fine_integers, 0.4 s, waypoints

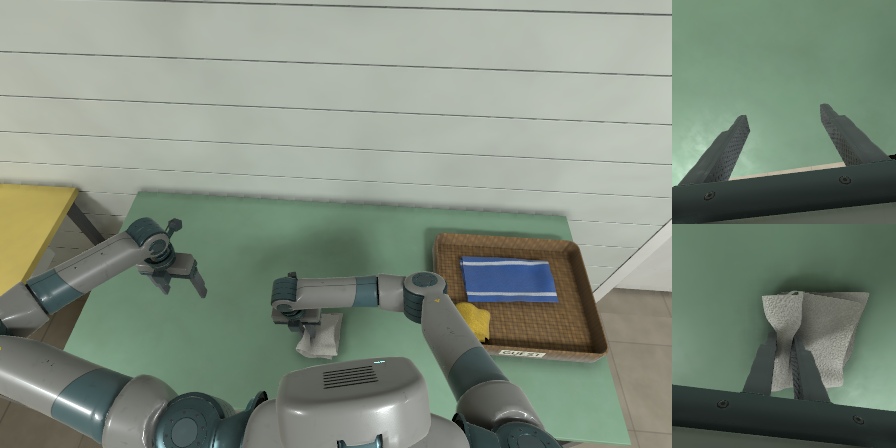R 437 166 21, 1 -14 -99, 2 -99 14, 19. L 448 490 211, 0 0 -100, 0 -100 0, 92. Base. Camera -15 9 1228, 58 8 -81, 11 -99 -2
43655,16578,2150,29988,287,108,1880,44806,49039,21075,31411,5,62,9243,0,0,0

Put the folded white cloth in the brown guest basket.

43752,14961,5763,31308,209,-54,808,44857,48955,21120,31412,5,62,9243,0,-13,-4
